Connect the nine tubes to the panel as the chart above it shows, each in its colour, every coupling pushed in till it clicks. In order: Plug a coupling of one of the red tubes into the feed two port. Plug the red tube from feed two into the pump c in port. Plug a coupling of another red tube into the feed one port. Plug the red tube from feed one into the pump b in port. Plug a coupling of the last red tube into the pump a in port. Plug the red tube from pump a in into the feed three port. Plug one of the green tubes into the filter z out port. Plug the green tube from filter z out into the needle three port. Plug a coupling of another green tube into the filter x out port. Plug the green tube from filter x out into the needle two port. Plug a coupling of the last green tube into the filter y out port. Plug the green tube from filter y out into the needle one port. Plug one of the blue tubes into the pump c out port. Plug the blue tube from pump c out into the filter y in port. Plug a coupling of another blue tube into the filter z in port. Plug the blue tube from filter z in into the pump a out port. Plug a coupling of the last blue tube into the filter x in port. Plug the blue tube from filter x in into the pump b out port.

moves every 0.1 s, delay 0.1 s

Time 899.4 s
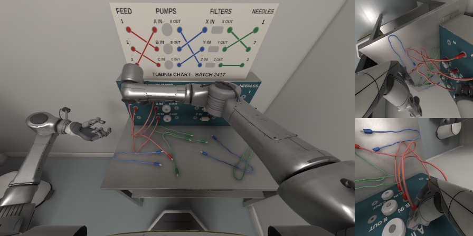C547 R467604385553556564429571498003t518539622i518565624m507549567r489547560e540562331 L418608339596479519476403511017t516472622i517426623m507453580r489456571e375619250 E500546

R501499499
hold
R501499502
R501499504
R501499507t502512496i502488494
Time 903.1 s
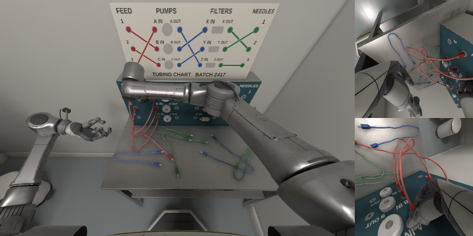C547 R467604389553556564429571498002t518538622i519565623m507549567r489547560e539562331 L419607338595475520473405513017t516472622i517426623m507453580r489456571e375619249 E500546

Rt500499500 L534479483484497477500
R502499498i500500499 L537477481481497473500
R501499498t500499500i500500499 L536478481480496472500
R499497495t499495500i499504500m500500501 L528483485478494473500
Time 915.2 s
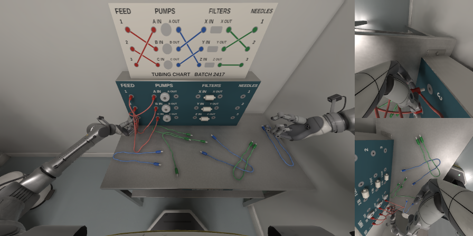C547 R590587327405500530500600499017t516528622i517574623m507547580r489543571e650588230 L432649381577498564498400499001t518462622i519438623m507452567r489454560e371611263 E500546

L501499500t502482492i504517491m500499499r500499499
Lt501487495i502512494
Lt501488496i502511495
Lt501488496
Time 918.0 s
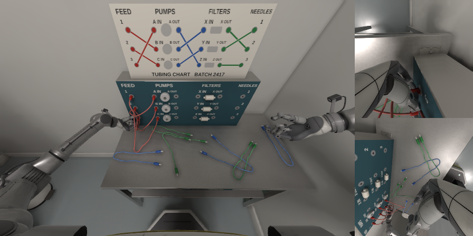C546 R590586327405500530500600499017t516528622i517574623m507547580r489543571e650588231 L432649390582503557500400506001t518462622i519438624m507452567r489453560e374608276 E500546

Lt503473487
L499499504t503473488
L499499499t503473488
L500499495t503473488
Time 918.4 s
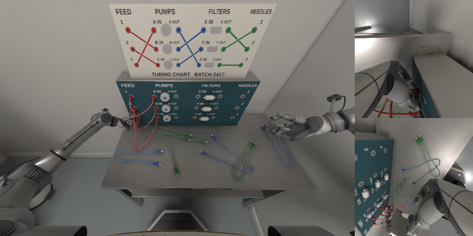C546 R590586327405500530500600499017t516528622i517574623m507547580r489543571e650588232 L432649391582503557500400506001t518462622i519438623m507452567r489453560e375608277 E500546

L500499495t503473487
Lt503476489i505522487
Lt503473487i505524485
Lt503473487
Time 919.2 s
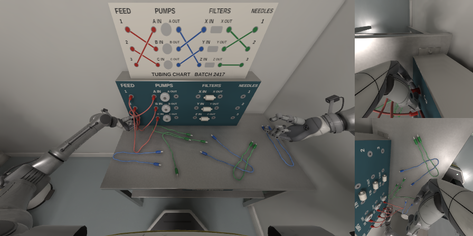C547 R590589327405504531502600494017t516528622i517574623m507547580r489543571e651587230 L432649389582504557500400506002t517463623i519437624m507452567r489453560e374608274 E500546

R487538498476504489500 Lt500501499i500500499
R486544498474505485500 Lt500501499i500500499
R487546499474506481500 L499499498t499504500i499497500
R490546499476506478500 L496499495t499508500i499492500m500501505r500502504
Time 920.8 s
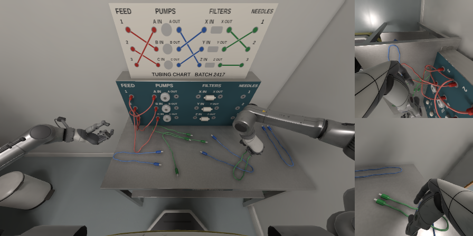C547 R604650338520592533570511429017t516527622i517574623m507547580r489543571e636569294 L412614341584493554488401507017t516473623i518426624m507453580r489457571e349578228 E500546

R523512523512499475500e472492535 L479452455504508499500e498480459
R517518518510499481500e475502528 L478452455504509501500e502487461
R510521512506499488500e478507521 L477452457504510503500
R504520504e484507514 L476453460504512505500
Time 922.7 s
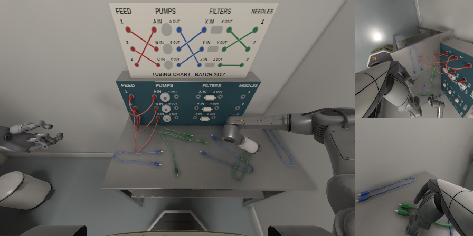C546 R613660347544577546572500431017t516527622i517574623m507547580r489543571e624570307 L396582311595499532499400500017t516473623i518426624m507453580r489457571e350566206 E500546

R510503510501495500500
R515506516501492499500
R517509518501490499500
R512512513501492499500
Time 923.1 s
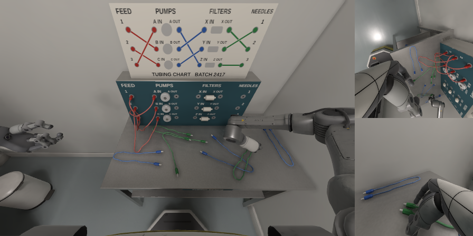C546 R616662351542576550577500436017t516527622i517574623m507547580r489543571e625569307 L396582311595499532499400500017t516473623i518426624m507453580r489457571e350566206 E500546

R505514507
R498513504
R495510505
R494507506
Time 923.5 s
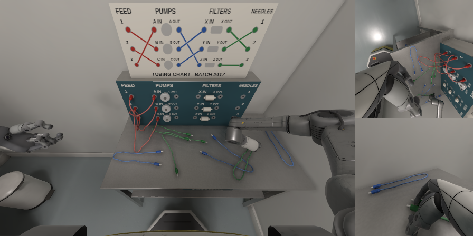C546 R619667356539575553581499441017t516527622i517574623m507547580r489543571e623572307 L396581311595499532499400500017t516473623i518426624m507453580r489457571e350566206 E500546

R494506506
R496507504
R498508502
R500506500i499501501
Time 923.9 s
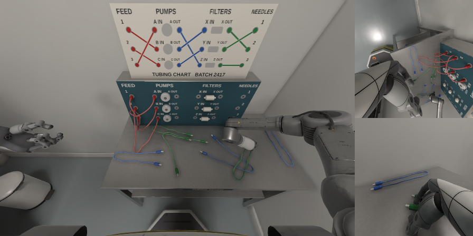C546 R616670359539575553581499441017t516527622i518573623m507547580r489543571e620575310 L396582311595499532499400500017t516473623i518426624m507453580r489457571e351566206 E500546

hold
hold
hold
R503502498t500501501i500498500 L501499499
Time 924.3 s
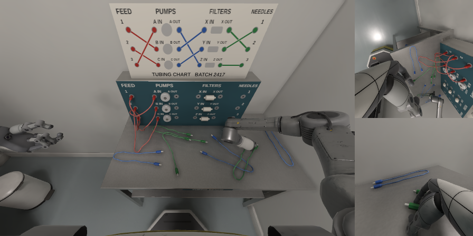C546 R616670359539575553581500441016t516528622i517574624m507547580r489543571e620575310 L396582311595499532499400500017t516473623i518426624m507453580r489457571e350566206 E500546

R504502496t501504500i501495500
R505502494
R505502494t501505500i501495500
Rt500504501i500495500
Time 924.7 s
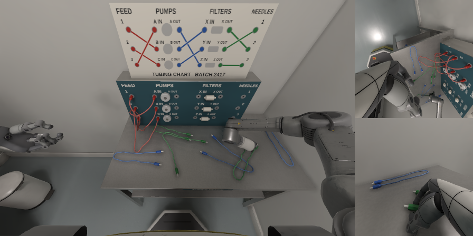C546 R617670358539575553581500441010t517532622i518569624m507547580r489543571e621575309 L396582311595499532499400500017t516473623i518426624m507453580r489457571e351566206 E500546

R502501497i500495500
Rt500504500i500495500
Rt501505500i501495500
Rt500501500i500498499
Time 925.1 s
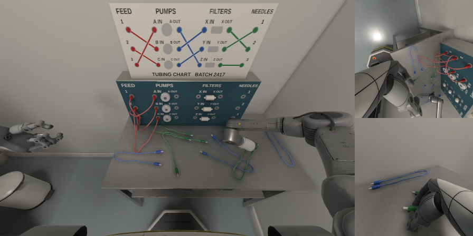C546 R617670357539575553581500441005t517535622i518565624m507547580r489543571e621575309 L396582311595499532499400500017t516473623i518426624m507453580r489457571e351566206 E500546

Rt501510497i502489495m500500498r500501499
Rt502520492i504480489m500500496r500500497
Rt503527488i505475484r500500497
Rt503526489m500500497r500500497
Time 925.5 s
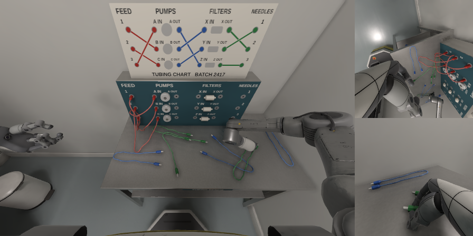C546 R617671357539575553581500441002t517537622i519562623m507547577r489543569e621575309 L396582311595499532499400500017t516473623i518426624m507453580r489457571e350566206 E500546

Rt503525489i505476485m500500497r500500497
Rt503525489m500500497r500500497
Rt503525489m500500497r500501497
Rt503525489m500500497r500501497
R501497499t503525489m500500497r500501497
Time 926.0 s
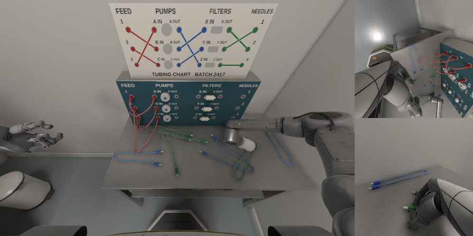C546 R617671357539575553581500441001t518537622i519562623m507547573r489544564e621575309 L396582311595499532499400500017t516473623i518426624m507453580r489457571e350566205 E500546

R501491499t503525489m500500497
R501479499t502522491i504479487m500500497r500501498
R500467498501500500500t502517494i503483491m500501497r500501498
R499456497503499499500t501513496i502487494r500501498
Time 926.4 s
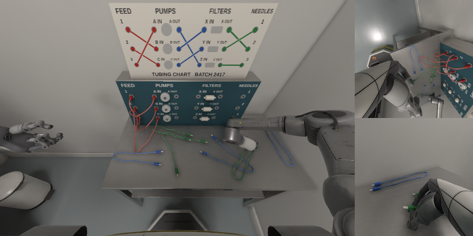C547 R617667357539575553581500442002t518537622i519562623m507547569r489545561e622572308 L396581311595499532499400500017t516473623i518426624m507453580r489457571e350566205 E500546

R498451496505499497500t501516494i503485492m500501499r500501499
R496447495507499495500t502518493i504482490e506468500
R494445494509499493500t502521491i504480488e498460507
R493444493509499493500t503523490i505478487e492455511
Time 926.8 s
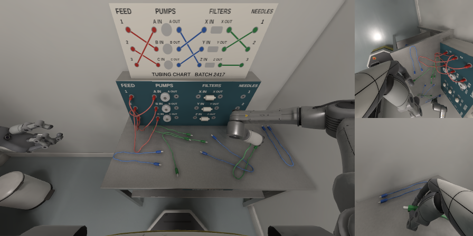C546 R616647356540570559582501443003t517537622i519563624m507549567r489546560e627559307 L396581311595499532499400500017t516473623i518426624m507453580r489457571e350566206 E500546

R493444492509500493500t503525489i505476485e487450512
R494444493509500493500t503525489e485450510
R495443494509499493500t502525489e481447509
R496443493508500494500t503525489e482448504
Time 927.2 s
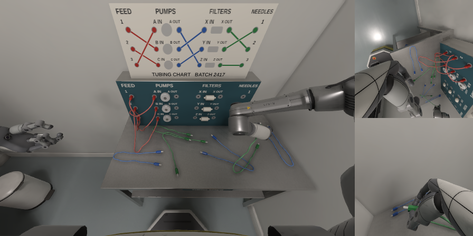C546 R613623353545558568583501445002t518537622i519562623m507549567r489546560e624539310 L396582311595499532499400500017t516473623i518426624m507453580r489457571e350566205 E500546

R496442494507500495500t503525489e487452497
R496443494507500495500t503525489e489455493
R496442495507500495500t503525489e493459489
R497442495506500496500t503525489e498463484
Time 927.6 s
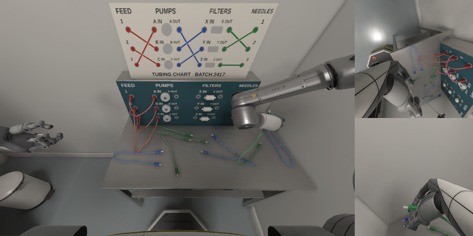C546 R611599351547546575584501446002t518538622i519562624m507549567r489546560e619518309 L396582311595499532499400500017t516473623i518426624m507453580r489457571e350566205 E500546

R497442496504500497500t503525489e500463479
R498442496502500498500t503525489e496459476
R498441496502499498500t503525489e498460472
R498441496t503525489e503466468
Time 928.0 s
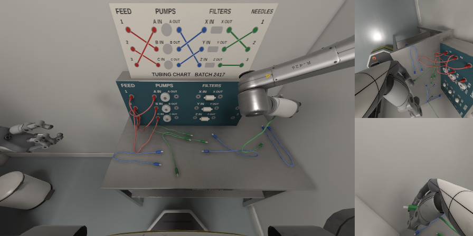C546 R609575350548540578585500447002t518538622i519563624m507549567r489546560e618501300 L396582311595499532499400500017t516473623i518426624m507453580r489457571e350566205 E500546

R499443497t503525489e506474468
R499445497500500500500t503525489e506478469
R499449497501499500500t503525489e505482473
R500461497t503525489e503487480
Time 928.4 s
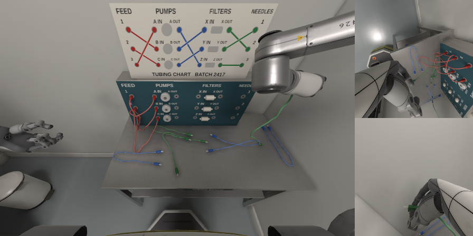C546 R608550349547540579586500448002t518538622i519563624m507549567r489546560e621489286 L396581311595499531499400500017t516473623i518426624m507453580r489457571e350566206 E500546

R500475498t503525489
R501489499t502522491i504478487
R501497500t502517494i503483491
Rt501511496i502488494m500501499r500501500
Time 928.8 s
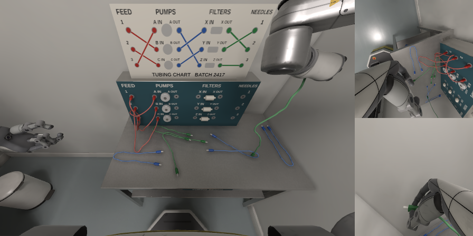C546 R607539348547539579586501449002t518537622i519563624m507549567r489546560e622485279 L396582311595499532499400500017t516473623i518426624m507453580r489457571e350566206 E500546

Rt501511496
Rt501512496m500500501
Rt501512496m500499501
hold
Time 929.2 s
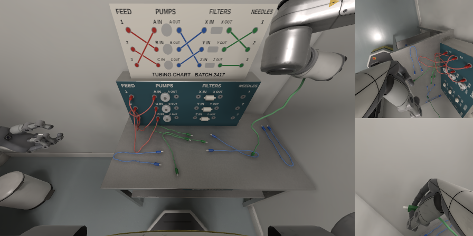C546 R607539348547539579586501449003t517537622i519563624m507549567r489547560e622485279 L396582311595499532499400500017t516473623i518426624m507453580r489457571e350566206 E500546

hold
hold
hold
hold
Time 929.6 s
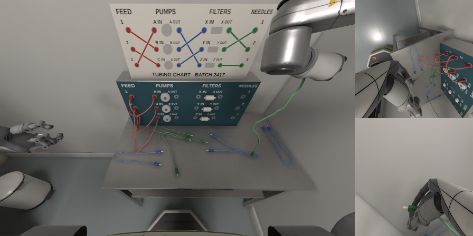C546 R607539348547539579586501449003t517536622i519563624m507549568r489547560e622485279 L396582311595499532499400500017t516473623i518426624m507453580r489457571e350566206 E500546

hold
hold
hold
hold
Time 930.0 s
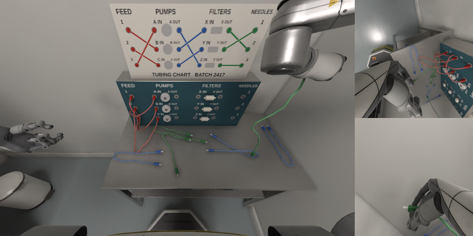C546 R607539348547539579586501449003t517536622i519563624m507549568r489547560e622485279 L396582311595499532499400500017t516473623i518426624m507453580r489457571e350566206 E500546

hold
hold
hold
hold
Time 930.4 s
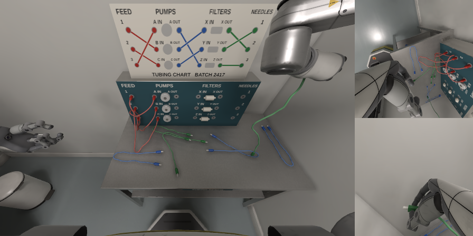C546 R607539348547539579586501449003t517536622i519563624m507549568r489547560e622485279 L396582311595499532499400500017t516473623i518426624m507453580r489457571e350566206 E500546

hold
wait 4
R500498495501501500500
R498497491501503501500
R495496485503506503500e489489500
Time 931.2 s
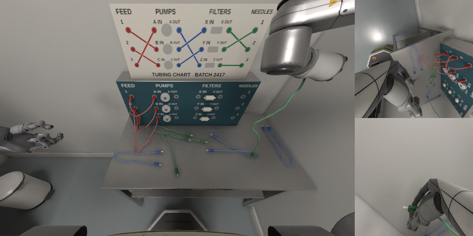C546 R607539347548538579585501448003t517536622i519563624m507548568r489547560e622485279 L396582311595499532499400500017t516473623i518426624m507453580r489457571e350566206 E500546

R493495480504509505500t502514495i502487493r500499501e483482498
R491494476505510506500t502516494i502485492e482481496
R490493474505510505500t502519493i503482490e484483495
R491493474504510505500t503521492i504480489e486485494
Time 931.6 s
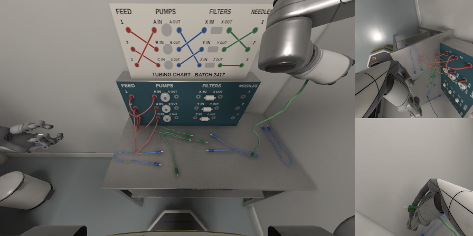C546 R604537339554537576578510439003t517537622i519562624m507548568r489546560e617479278 L396582311595499532499400500017t516473623i518426624m507453580r489457571e350566206 E500546

R492493475503509505500t503523490i504478487e487486493
R493493476503509505500t503525488i503476484e489487493
R493494478503508504500t503525489e490488493
R495495482502506503500t503525489i504476485e493492494
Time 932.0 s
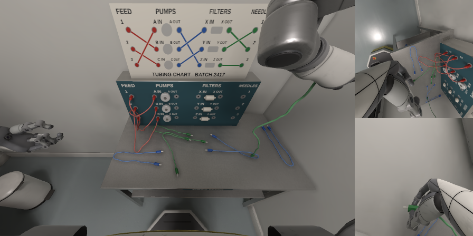C546 R600534329561536570569519430002t518537621i520562623m507548568r489546560e612473275 L396582311595499532499400500017t516473623i518426624m507453580r489457571e350566206 E500546

R497497488502504502500t503525489e496495496
R500498494t503525489e498497499
Rt503523491i504478487
Rt502517494i503483491m500501499r500501499
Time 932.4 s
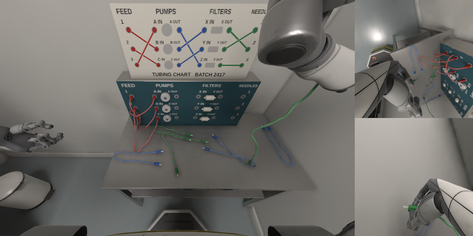C546 R599533325563536568566522428002t518537621i519562623m507548568r489546560e610471273 L396582311595499532499400500017t516473623i518426624m507453580r489457571e350566206 E500546

Rt502512496i502488494
R501500498t502511496
hold
Rm500499501
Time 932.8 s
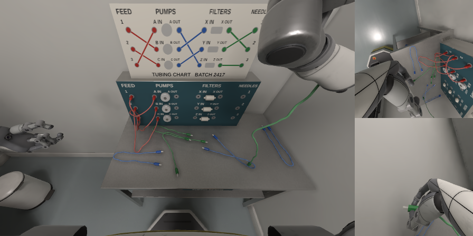C546 R599533325563536568566522428003t517536622i519562624m507549567r489547560e610471273 L396582311595499532499400500017t516473623i518426624m507453580r489457571e350566206 E500546

hold
hold
hold
hold
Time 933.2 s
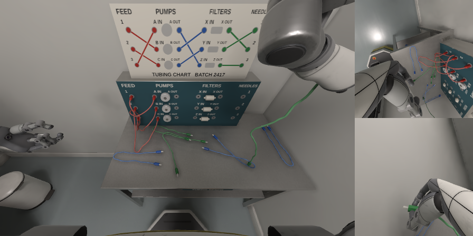C546 R599533325563536568566522428003t517536622i519562623m507548568r489547560e610471273 L396582311595499532499400500017t516473623i518426624m507453580r489457571e350566206 E500546

hold
hold
hold
hold
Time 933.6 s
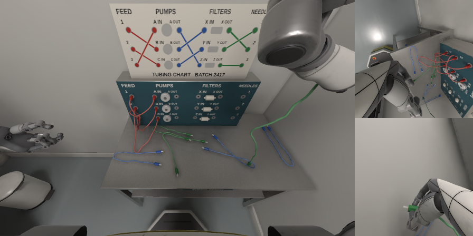C546 R599533325564536568566522428003t517536622i519562623m507548568r489547560e610471273 L396582311595499532499400500017t516473623i518426624m507453580r489457571e350566206 E500546

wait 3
Ri502489495r500499501 L508506499503498500500t500499500
L517515500505496500500t501495500i500504500
L530527502508495500500t501494500i500505500
L541536506509495500500t501494500i500505500
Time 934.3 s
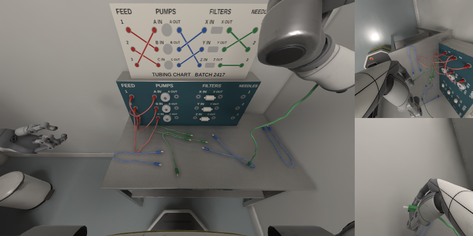C546 R599533325564536568566522428003t517537622i519563624m507548568r489546560e610471273 L400586312594498535499400495013t516470623i518428624m507453580r489457571e352571203 E500546

L550540512509498500500t501494500i501505500
L555539517508501501500t501494500i501505500
L557536519507504503500t501494500i501505500
L559532519506505504500t501494500i500505500e497518544
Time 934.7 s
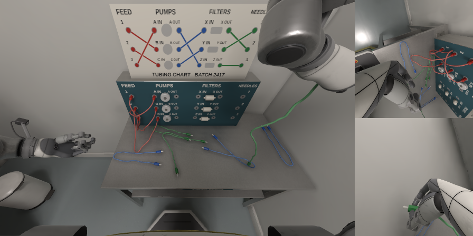C546 R599533325563536568566522428003t517537622i519563624m507548568r489546560e610471273 L418601317593494535499401484004t517463623i519433624m507453580r489457571e352577207 E500546

L562528518507507505500t501494500i500505500e501527549
L564524517508509506500t501494500i500505500e509538553
L565521517508510506500i501505500e518547554
L566519516508511506500i501505500e527553555
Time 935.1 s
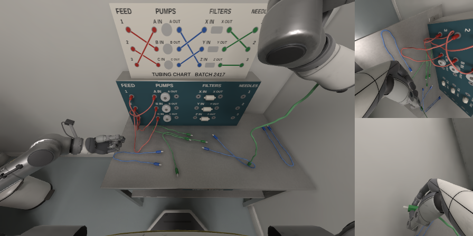C546 R599533325564536568566522428003t517537622i519563624m507548568r489546560e610471273 L443613325597496524502404474000t519456623i519439624m507453580r489457571e353588227 E500546

L568517515509512507500t500496498i500504498
L569514514511513508500t501488495i502511494m500500498r500499498
L570511512513515509500t501493497i501506496m500500496r500500497
L571509510514516509500t500497499i500503499r500500497
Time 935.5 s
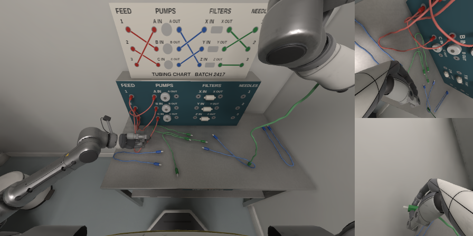C546 R599532325564536568566522428003t517537622i519563624m507548568r489546560e610471272 L471621331600503506505408461000t519453622i519442624m507453579r489457571e365609249 E500546

L571508509514516509500t500498499i500502499m500500497r500500497
L572508508515516509500t500498499m500500497r500500497
L573506505518518509500r500499498
L573505502520519509500
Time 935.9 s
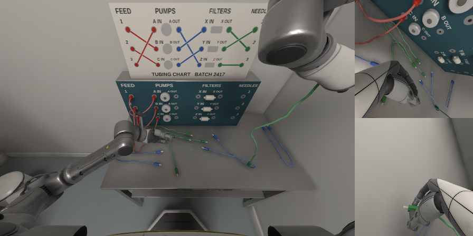C547 R599533324564536568565522428003t517537622i519563624m507548568r489546560e610471272 L500626335597516484504419442000t519454622i519441624m507453575r489456566e385620272 E500546

L573504500522520510500t500498499
L572504499523520510500
L571504497524521510500e558489544
L568506497525521509500e556485539
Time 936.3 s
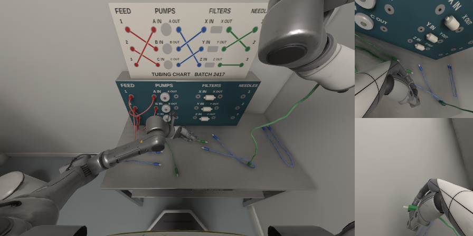C547 R599533324564536568565522428003t517537622i519563624m507548568r489546560e610471272 L533629335584539463491443419000t519454622i519441624m507453574r489456566e414620297 E500546

L563509497526521508500e553484533
L558512496527521508500e551484527
L555513496528521507500e550483523
L553514495528521507500
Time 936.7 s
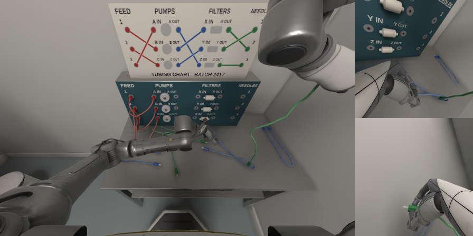C547 R599533324563536568565522428003t517537622i519563624m507548568r489546560e609471272 L555634334567560458471468410000t519454622i519441624m507453574r489456566e430615307 E500546

L550516493525519506500
L547517490520515505500
L541518486513509503500i500502499
L534518483507505501500t500498499
